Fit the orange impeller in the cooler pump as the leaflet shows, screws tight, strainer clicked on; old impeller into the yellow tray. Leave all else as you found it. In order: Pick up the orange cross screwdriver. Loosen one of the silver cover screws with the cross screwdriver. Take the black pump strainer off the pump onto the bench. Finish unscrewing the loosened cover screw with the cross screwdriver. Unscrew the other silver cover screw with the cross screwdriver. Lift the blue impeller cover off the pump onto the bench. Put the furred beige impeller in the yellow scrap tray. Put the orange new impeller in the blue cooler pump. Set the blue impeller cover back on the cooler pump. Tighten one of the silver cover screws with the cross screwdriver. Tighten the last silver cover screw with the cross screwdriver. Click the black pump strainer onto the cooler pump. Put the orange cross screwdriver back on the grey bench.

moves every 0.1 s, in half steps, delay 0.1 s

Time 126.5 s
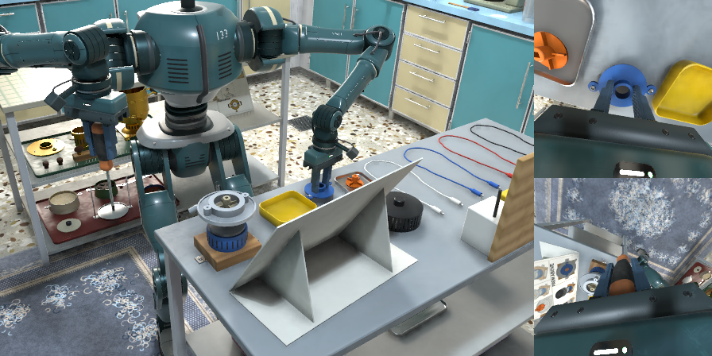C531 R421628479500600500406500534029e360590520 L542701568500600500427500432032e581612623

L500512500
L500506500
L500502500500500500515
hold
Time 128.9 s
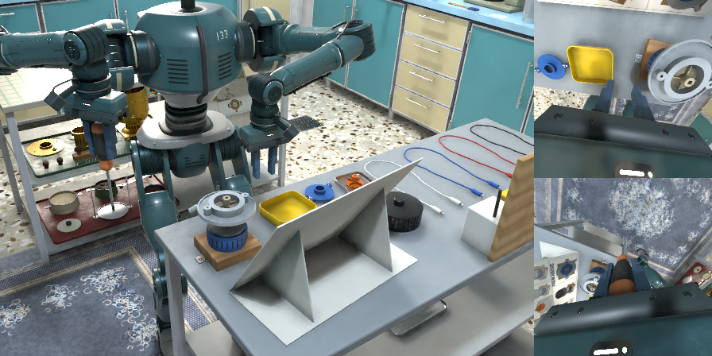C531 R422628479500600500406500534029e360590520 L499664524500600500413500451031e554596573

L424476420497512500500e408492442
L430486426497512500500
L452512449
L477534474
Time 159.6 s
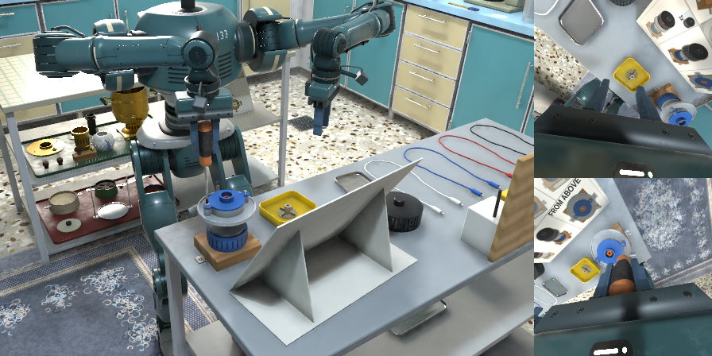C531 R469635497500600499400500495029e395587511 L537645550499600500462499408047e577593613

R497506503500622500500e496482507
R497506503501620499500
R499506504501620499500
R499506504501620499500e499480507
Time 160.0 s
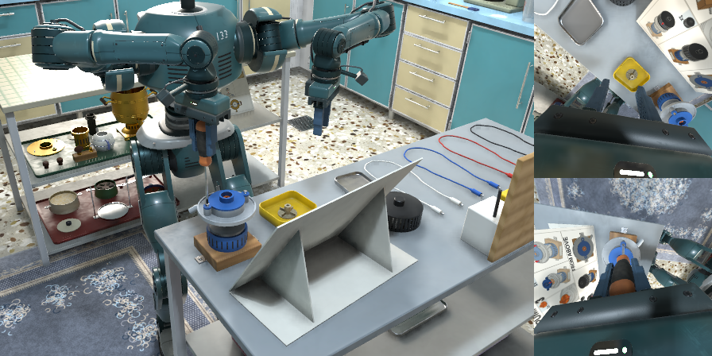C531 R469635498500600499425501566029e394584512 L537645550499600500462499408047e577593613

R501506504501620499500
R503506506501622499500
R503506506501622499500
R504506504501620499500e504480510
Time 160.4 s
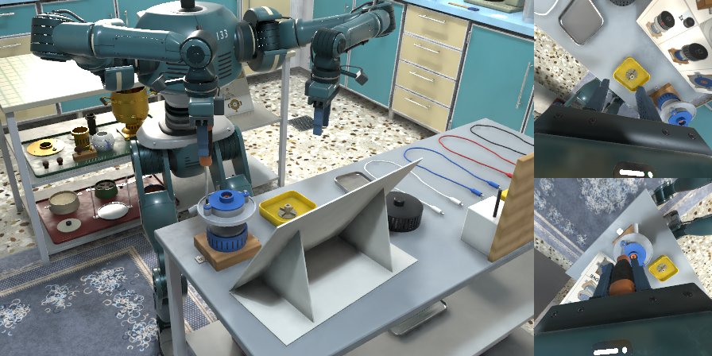C531 R468635498500600499502501600029e394580513 L537645550500600500462499408047e577592613

R504506504501620499500
R507506504501620499500
R506506503501620499500e507476513
R507506501501620499500
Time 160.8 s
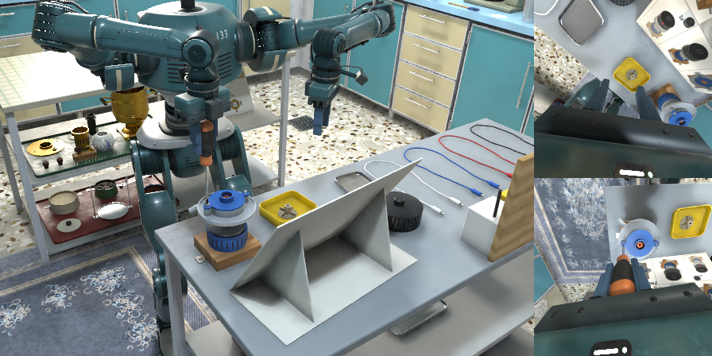C531 R469635499499600499584501555029e396574516 L537645550500600500462500408047e577593613

R507506501500620497500
R506506500500620497500
R507506499500622497500e508474517
R506506497500622497500
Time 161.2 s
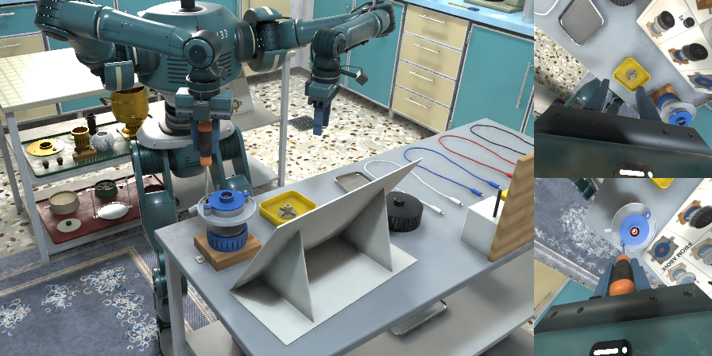C531 R470635499499600499598501482029e398570519 L537645550500600500462499408047e577593613

R506506497500612497500
R506506497500572497500
hold
R503506500500506497500
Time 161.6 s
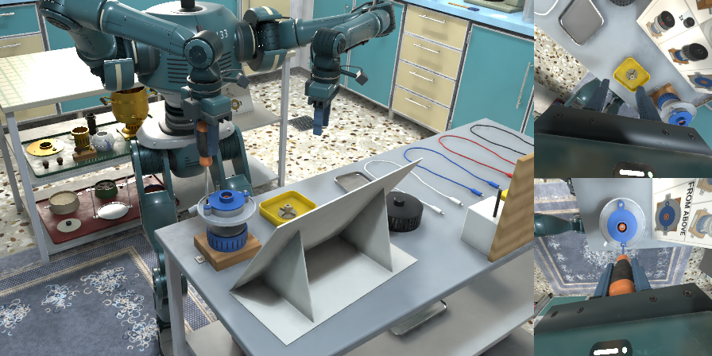C531 R470635499499600500568501426029e400565522 L537645550500600500462499408047e577592613

hold
hold
hold
R504498499
R503492500500490497500
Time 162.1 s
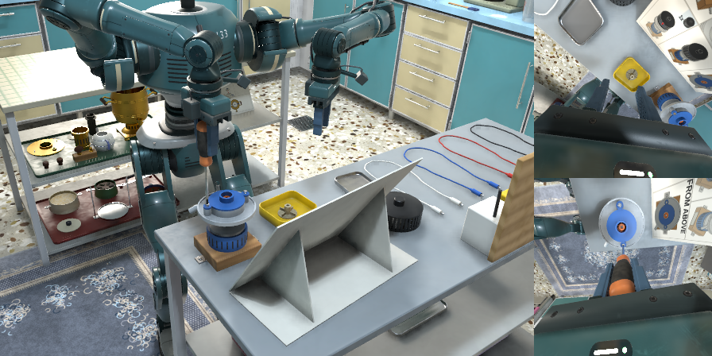C531 R470635499499600500567500426029e400565522 L537645550500600500462499408047e577592613

R501490501500450497500
R500494503500408497500
R497500503500386500500e487522484
R496500501500382500500
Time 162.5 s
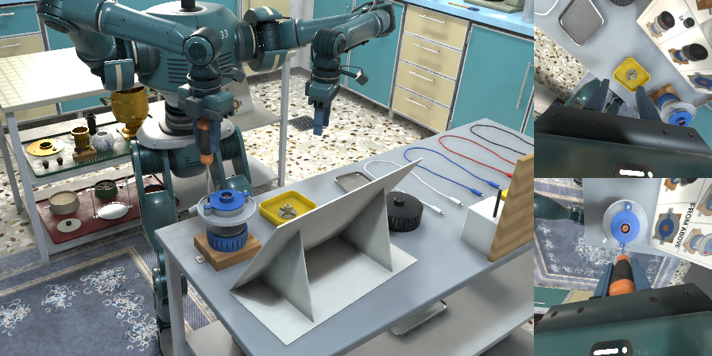C531 R470634499500600500588500452029e398567520 L537645550499600500462499408047e577592613

R496498501500380500500
R496500501500380500500
R497500500500382500500e493522487
R497500497500382500500
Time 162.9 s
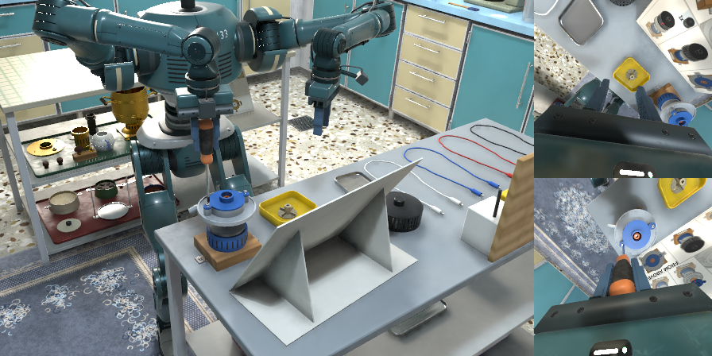C531 R469634499500600500593500536029e396573517 L537645550499600500462499408047e577593613

R497500497500380500500
R497500497500380500500
R497500497500380500500e497518492
R497500497500380500500
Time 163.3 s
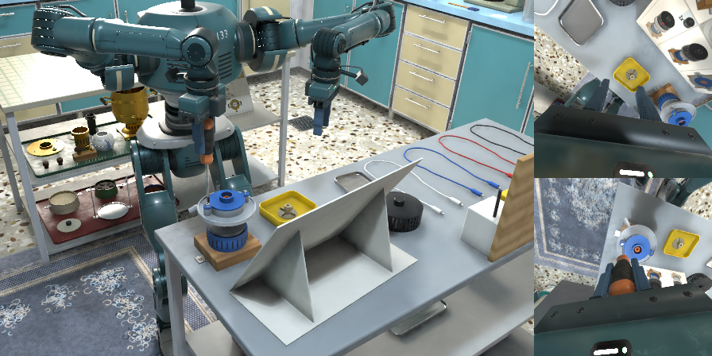C531 R469634499500600500533500594029e395578514 L537645550499600500462499408047e577593613

R500500497500380500500
R501500496500382500500
R501500496500382500500e501516493
R500500497500380500500
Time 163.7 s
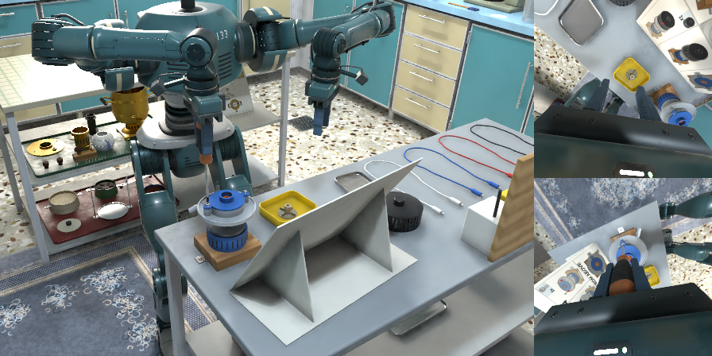C531 R469634498500600500449500586029e395582512 L537645550499600500462499408047e577593613

R501500499500380500500
R503500497500380500500e503516494
R504500499500380500500
R506500500500380500500
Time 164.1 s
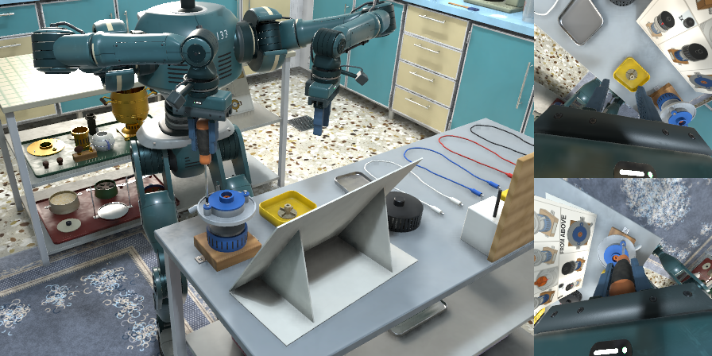C531 R469634497500600500401500517029e395586511 L537645550500600500462499408047e577593613

R503500500500380500500
R503500500500388500500e506508497
R503500500500430500500
R501498501500474500500
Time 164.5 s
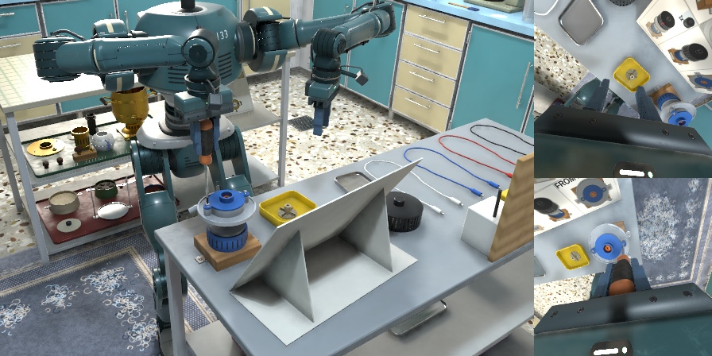C531 R470634497500600500423500437029e396589510 L537645550499600500462500408047e577593613

R500498500
hold
R500500500500500500500
R499500501
R497502500
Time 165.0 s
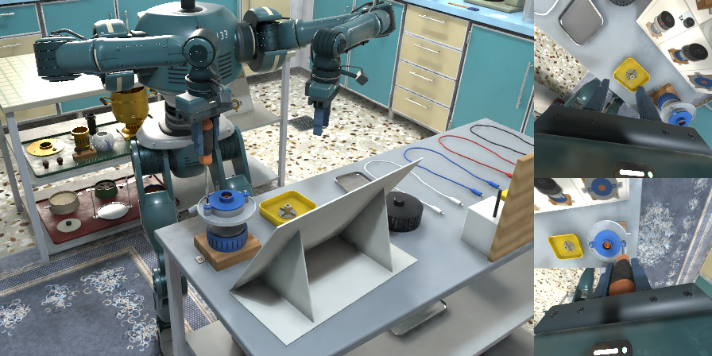C531 R470634497500600500431500428029e396589510 L537645550499600500462499408047e577593613

R497506500
R499512499500508500500
R499510499500548500500
R496506499500592500500
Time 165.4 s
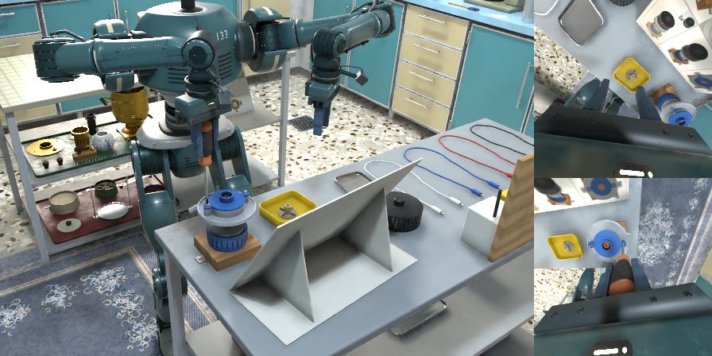C531 R470635497501600500429500429029e395590510 L537645550499600500462499408047e577593613

R496506499501614501500
R496506501501620501500e497484506
R496506501501620501500
R496506504501620501500
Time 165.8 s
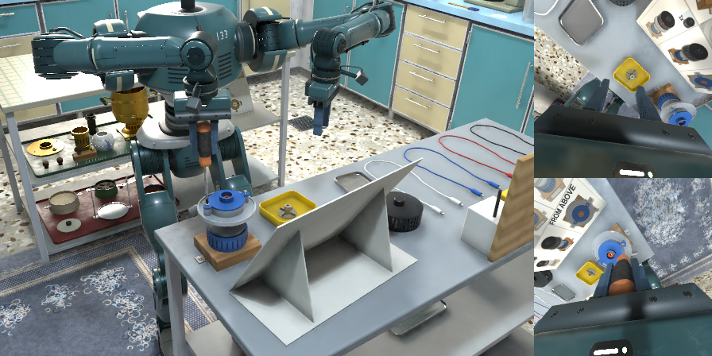C531 R469635497501600500400501496029e395587510 L537645550500600500462499408047e577593613

R497506503501622501500
R497506506501622501500e499480507
R499506504501620501500
R500506506501620501500
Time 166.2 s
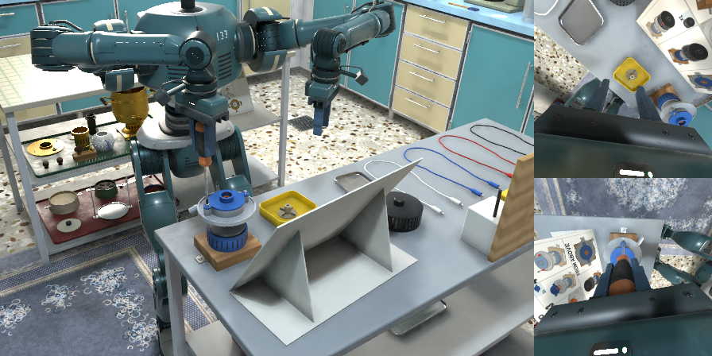C531 R468635498500600499441501580029e394583512 L537645550500600500462499408047e577593613

R500506506503622500500
R500506506501622499500e501478510
R503506506501620499500
R504506504501620501500
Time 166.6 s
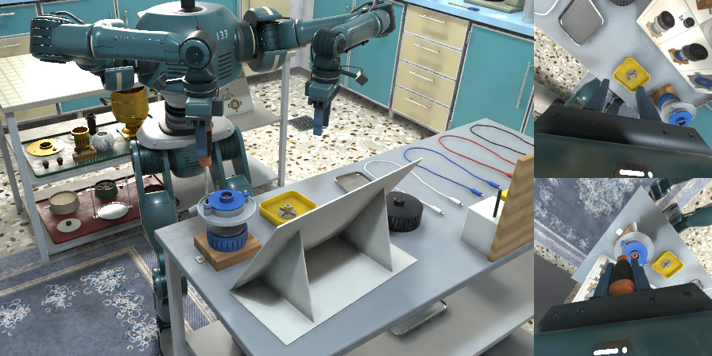C531 R468635499500600499523501597029e394578514 L537645550500600500462500408047e577593613

R506506503503620500500
R506506503501622499500e507476513
R506506503501622499500
R507506501501620499500
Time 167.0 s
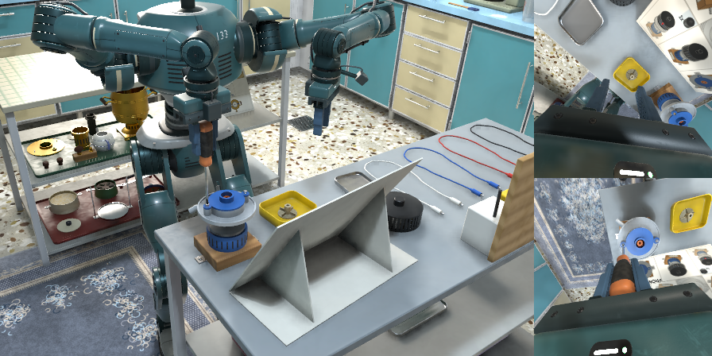C531 R469635499500600500589500545029e396574517 L537645550500600500462500408047e577593613

R506506500501620499500
R506506500501620499500
R506506497500622500500e513472518
R506506497500614500500
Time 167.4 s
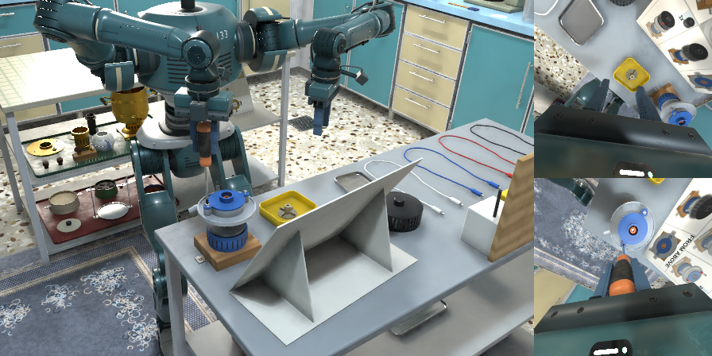C531 R469635499500600500596500471029e397570519 L537645550500600500462499408047e577593613

R504506499499574499500
hold
R501506499
hold
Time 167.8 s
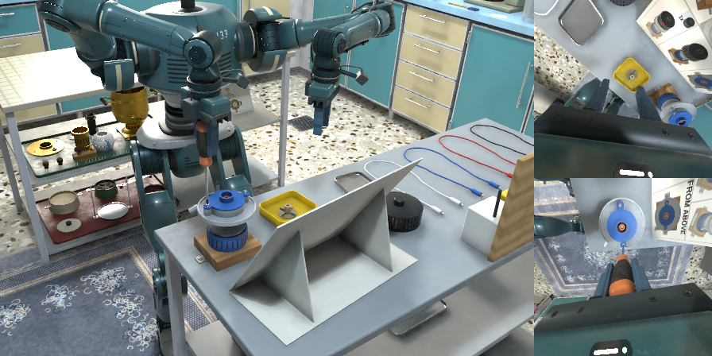C531 R470635499499600499567500426029e400566521 L537645550500600500462499408047e577593613

hold
R501498499
R501492499501492499500
R500492500501452499500
R499496504499408499500
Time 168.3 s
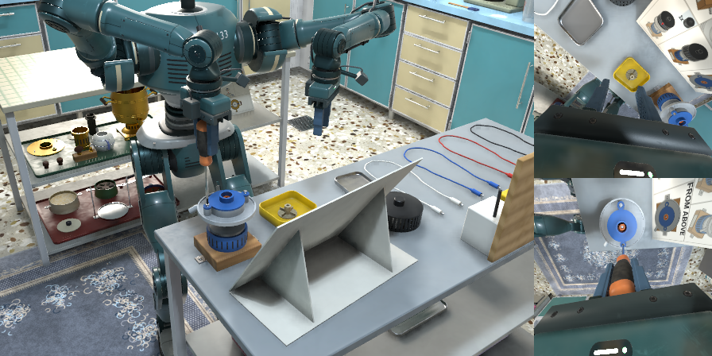C531 R470634499500600500572500430029e399566521 L537645550499600500462500408047e577593613

R497500503499386499500
R497500503500382500500e490522484
R496500501500382500500
R497500500500380500500
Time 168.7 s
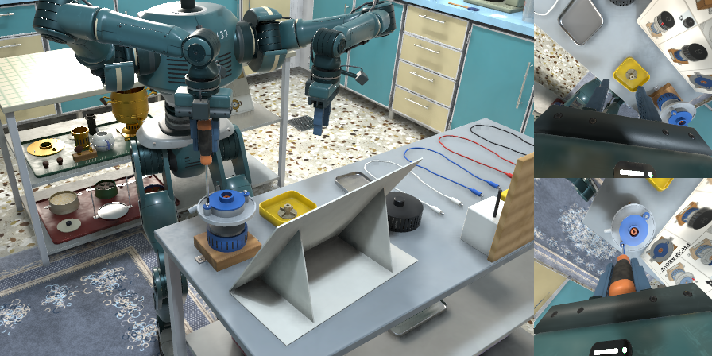C531 R470634499500600500600500504029e397571518 L537645550500600500462499408047e577593613

R496500499500380500500
R496500499500382500500e493520490
R496500499500382500500
R497500497500380500500
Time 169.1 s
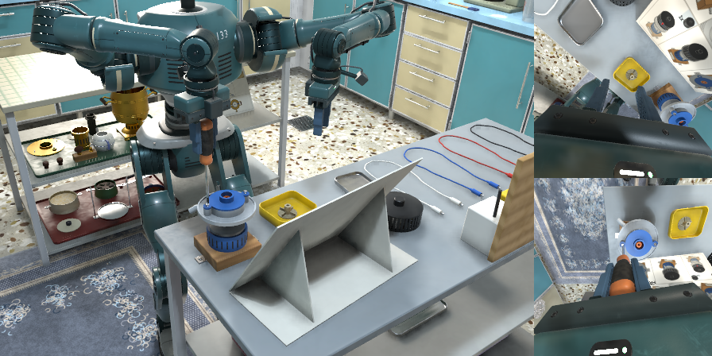C531 R469634499500600500562500579029e395576515 L537645550499600500462500408047e577593613

R499500496500380500500
R499500496500380500500e497518492
R500500497500380500500
R500500497500380500500
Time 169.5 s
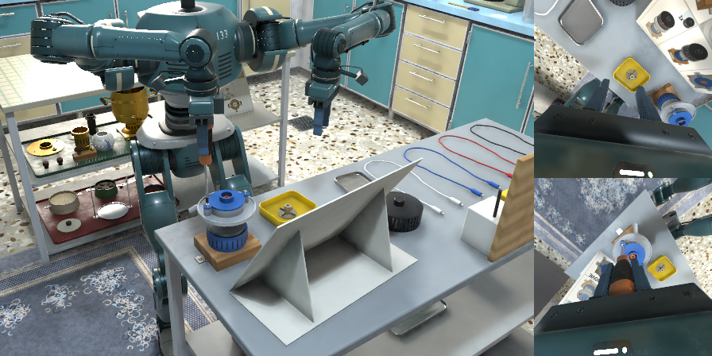C531 R468634498500600500479500598029e394581513 L537645550499600500462499408047e577593613

R500500497500380500500
R501500496500382500500e501514496
R503500497500382500500
R504500499500380500500
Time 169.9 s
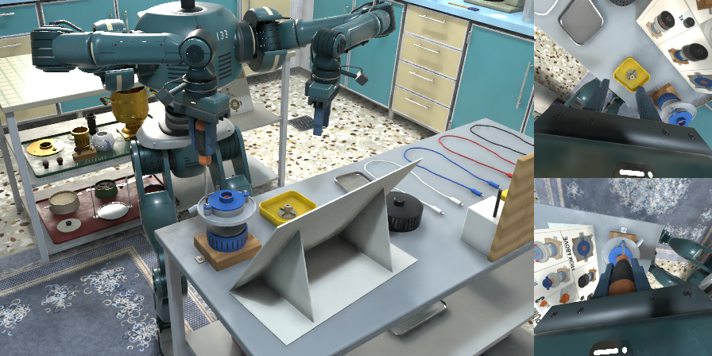C531 R469634497500600500412500548029e394585511 L537646550499600500462500408047e577593613

R503500500500380500500
R503500500500380500500e504510496
R503498500500380500500
R504500501500388500500
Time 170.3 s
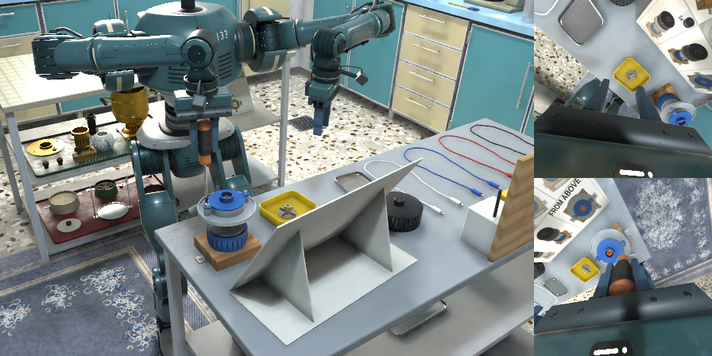C531 R469634497500600500407500463029e395588510 L537645550500600500462499408047e577593613

R503508500500428500500
R500514500500480500500
R499510499500544500500
R496508499500592500500
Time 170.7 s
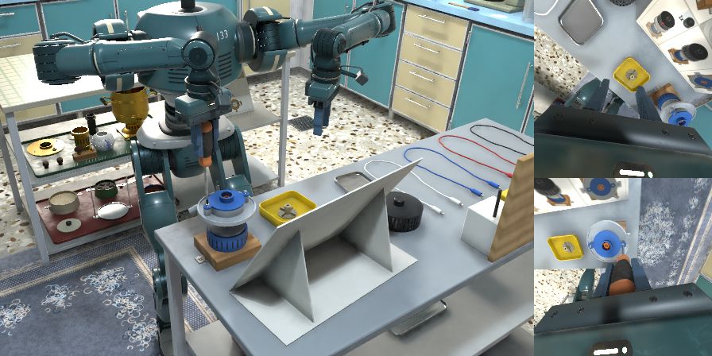C531 R470635498501600500427500432029e396591509 L537645550500600500462499408047e577593613

R496508499501616501500e497482506
R496508501501622501500
R496508501501622501500
R494508503501622501500
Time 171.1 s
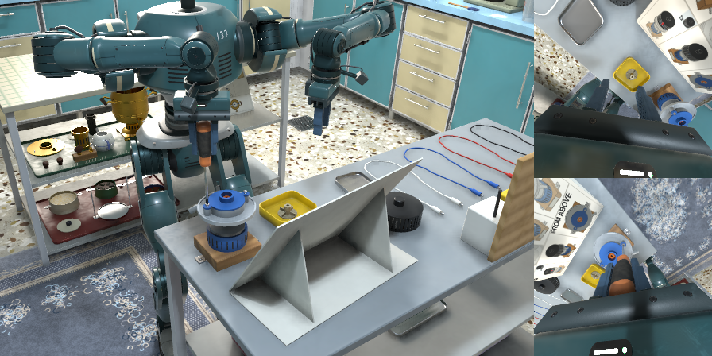C531 R469635497500600499400501506029e395588510 L537645550500600500462499408047e577593613

R496508504501622501500
R497508506501622501500e496482507
R499508504501622501500e499482507
R500508506503622500500e499482507
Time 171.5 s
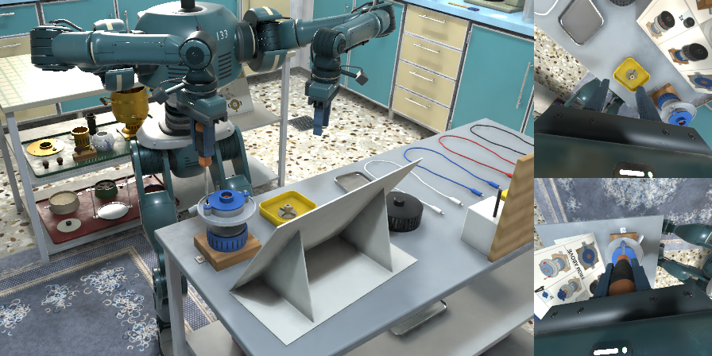C531 R468635498500600499441501580029e394584512 L537645550500600500462499408047e577593613

R500508506503622500500e500482508
R503508506501622499500
R503508506501622499500
R504508504501622499500
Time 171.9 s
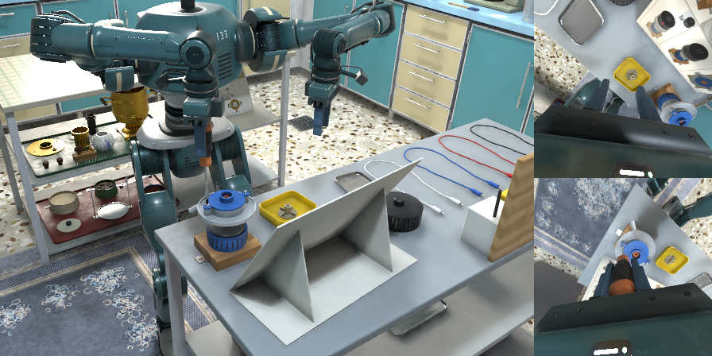C531 R468635499500600499523501597029e394580513 L537645550500600500462499408047e577593613

R506508503501622499500
R506508503501620499500e508476511
R506508503501620499500e507474513
R506508500501622499500e507476513
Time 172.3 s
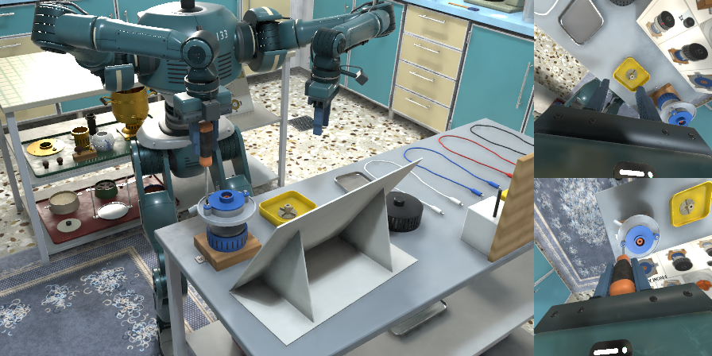C531 R469635499500600499593501536029e396574516 L537645550500600500462499408047e577593613

R506508500501622499500
R506508497501622499500
R506508497501622499500
R506508497501614499500
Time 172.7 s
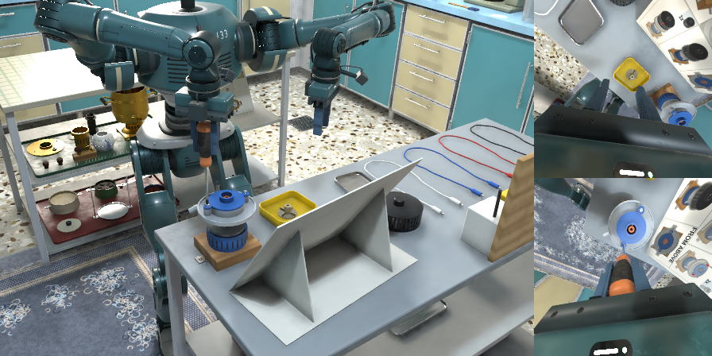C531 R470635499499600500587500451029e398570519 L537645550500600500462499408047e577593613

R504508499499574499500
R501508499499530499500
hold
hold
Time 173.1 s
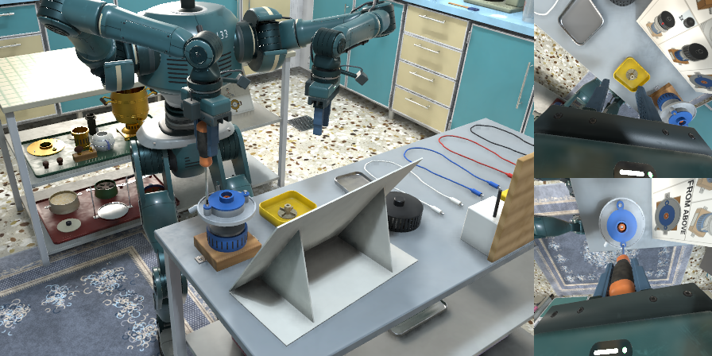C531 R470635499499600499567500426029e399568520 L537645550500600500462499408047e577593613

hold
R501500499
R501492499501494499500
R500492500501454499500e494504497
R499494504499408499500e489512491
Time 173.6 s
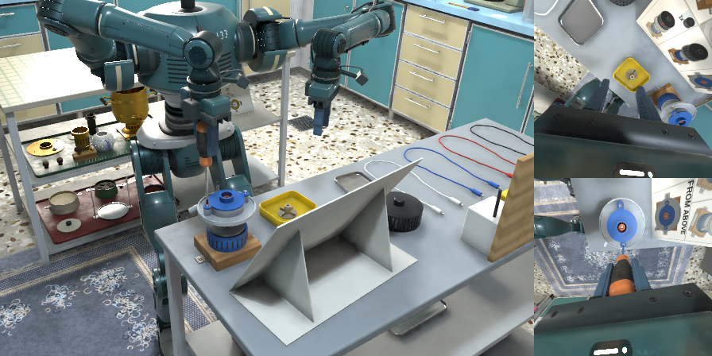C531 R470635499499600500569501427029e399568520 L537645550499600500462500408047e577593613

R497500503499386499500
R497500503500382500500
R496500501500380500500
R496500501500380500500e492522489
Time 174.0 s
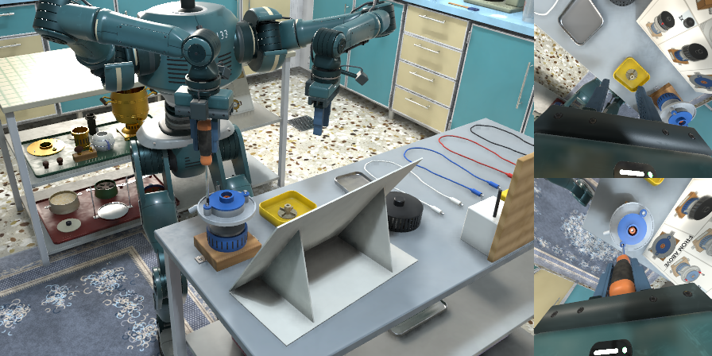C531 R470634499500600500600500504029e396574517 L537645550499600500462499408047e577593613

R496500499500380500500
R497500497500380500500
R497500497500382500500
R497500497500382500500e496518490
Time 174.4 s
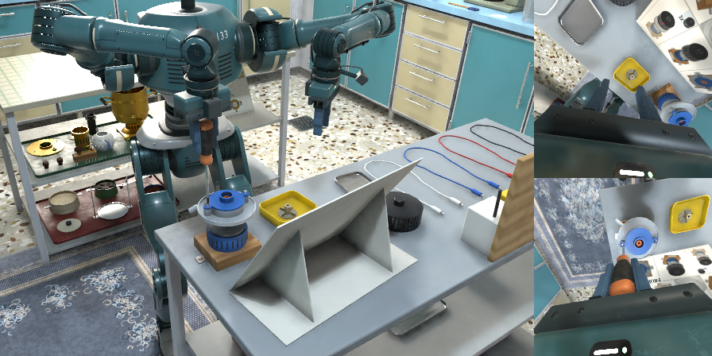C531 R469634499500600500561500579029e395579514 L537645550499600500462499408047e577593613

R497500497500380500500
R499500499500380500500
R499500496500380500500e499518493
R500500497500380500500
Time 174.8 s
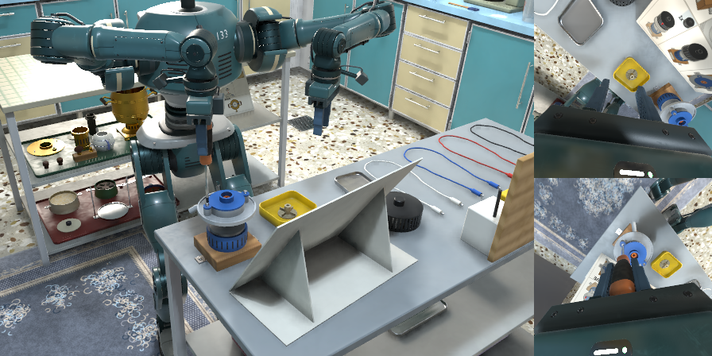C531 R468634499500600500490500600029e394582513 L537645550500600500462499408047e577593613

R500500497500380500500
R503500497500382500500
R501500496500382500500e503514494
R503500497500380500500
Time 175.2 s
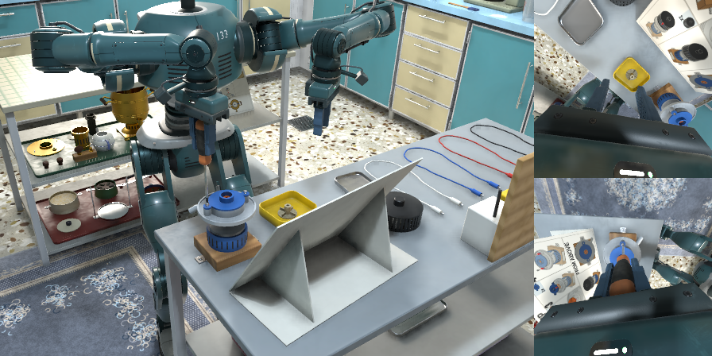C531 R469634498500600500418500557029e394586511 L537645550499600500462500408047e577593613

R504500499500380500500
R504500499500380500500
R504500501500380500500e506510497
R503500500500388500500
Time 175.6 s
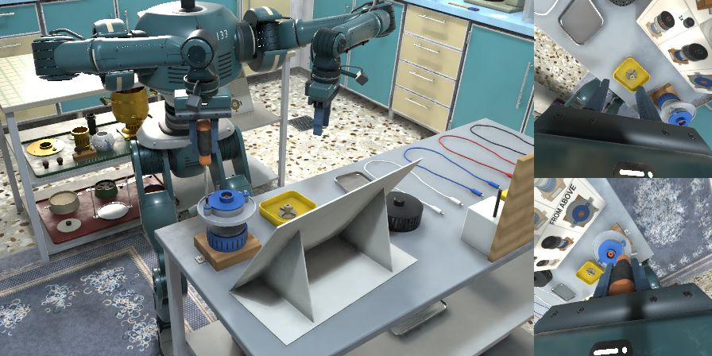C531 R469634497500600500403500474029e395589510 L537645550500600500462499408047e577593613

R501506501500428500500
R500512500500480500500
R500510500500544500500
R497506500500592500500
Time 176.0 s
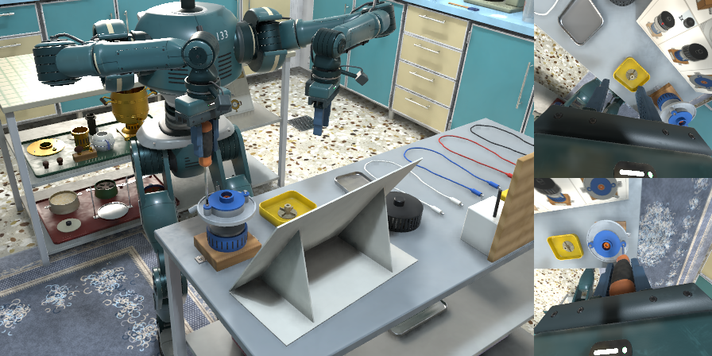C531 R470635497501600500429500429029e396591509 L537645550499600500462499408047e577593613

R496506499500616500500e496486504
R494506500501620501500
R496506501501622501500
R496506504501622501500
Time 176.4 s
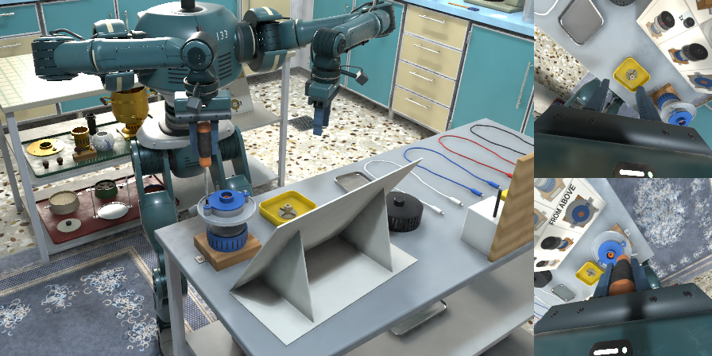C531 R469635497501600500400501495029e395589510 L537645550500600500462499408047e577593613

R496508504500622500500e497482506
R497508506501622501500e496480507
R499508504503622500500e499482507
R500508506503622500500
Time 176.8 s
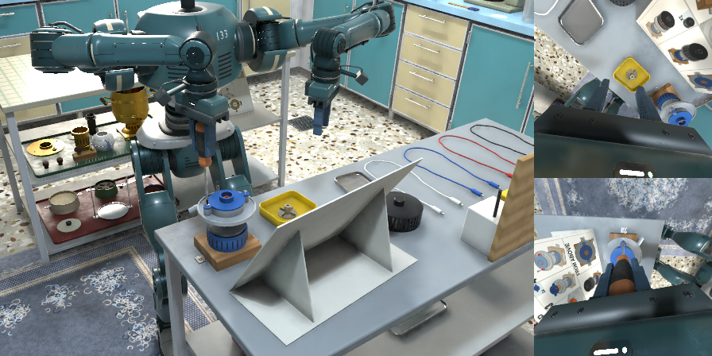C531 R468635498500600499432501573029e394585511 L537645550500600500462499408047e577593613

R500508506503622500500
R503508506503622500500
R503508506503622500500
R504508504501622499500e504478510
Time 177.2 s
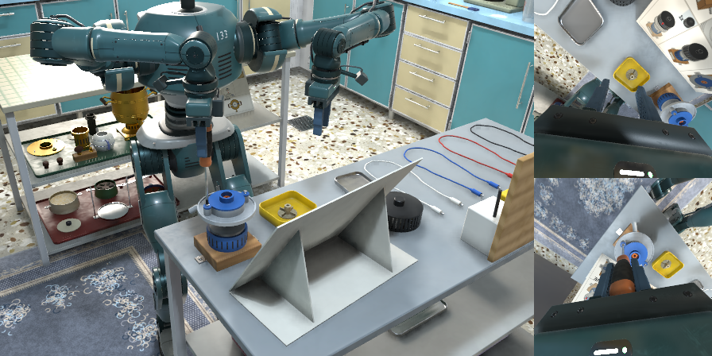C531 R468635498500600499512501599029e394582513 L537645550500600500462499408047e577593613

R504508504501620499500e504476510
R506508503501620499500e507478510
R506508503501622499500e507480510
R507508501501622499500e506480511
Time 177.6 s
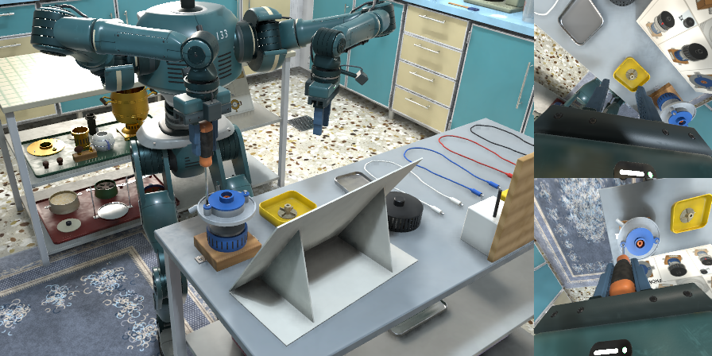C531 R469635499500600499584501555029e395577515 L537645550500600500462499408047e577592613

R506508500501622499500e508478511
R506508500501622499500
R506508497501622499500
R506506497501614499500
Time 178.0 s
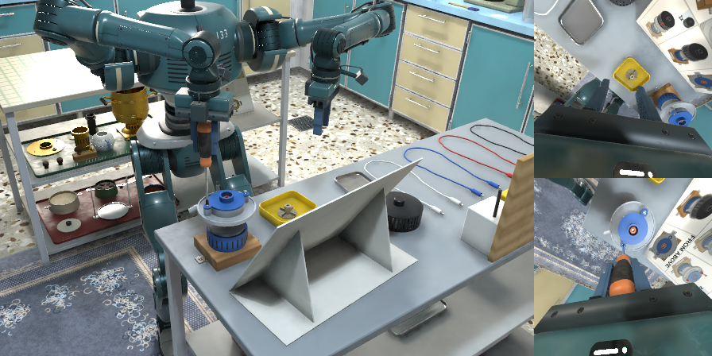C531 R470636499499600499592500461029e398570518 L537645550500600500462499408047e577592613

R503506497500574497500
R501506499500530497500
hold
hold
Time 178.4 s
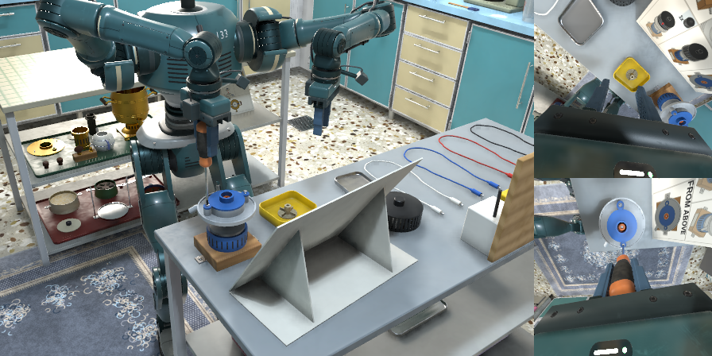C531 R470636499500600500567500426029e398569519 L537645550500600500462499408047e577592613

hold
R503500500
R501494501499492499500
R501492501499452499500
R500494503501410499500
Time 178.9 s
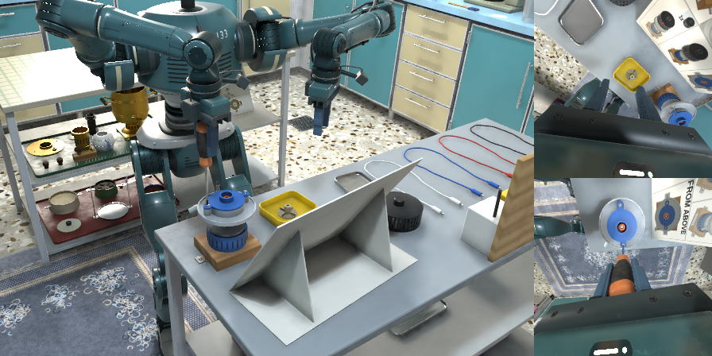C531 R470635499499600500569500427029e398569520 L537645550499600500462500408047e577593613

R496500501500386500500e490522487
R496500501500382500500
R496500501500380500500
R497500500500380500500
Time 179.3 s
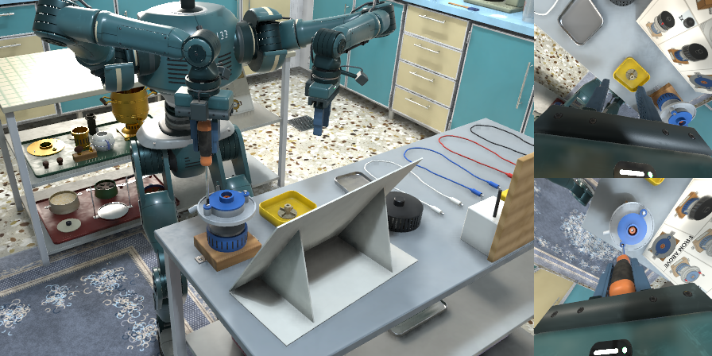C531 R470635499500600500600500504029e396575516 L537645550499600500462500408047e577593613

R497500500500380500500e493520490
R497500500500382500500
R496500499500382500500
R497500497500380500500
